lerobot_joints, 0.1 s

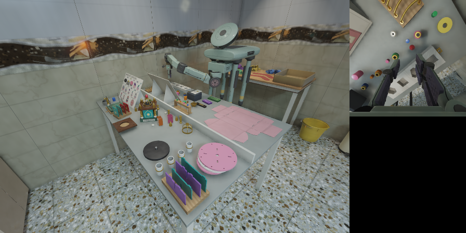R joints 44 111 89 61 72 102 -63, 375 -600 154, 2 2 -100, -70 -72 -3, 37. Torso joints 575. Base. Camera 1434 946 663, -50 -70 -51, -80 60 -4
{"j1.pos": 44.0, "j2.pos": 111.0, "j3.pos": 89.2, "j4.pos": 61.3, "j5.pos": 72.3, "j6.pos": 101.9, "j7.pos": -62.7, "grip.pos": 31, "t1.pos": 575.0, "forward.pos": 0.0, "left.pos": 0.0, "turn_left.pos": 0.0}

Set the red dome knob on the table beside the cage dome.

{"j1.pos": 44.9, "j2.pos": 107.3, "j3.pos": 90.9, "j4.pos": 61.2, "j5.pos": 74.4, "j6.pos": 97.6, "j7.pos": -62.3, "grip.pos": 31, "t1.pos": 575.0, "forward.pos": 0.0, "left.pos": -0.1, "turn_left.pos": 0.0}
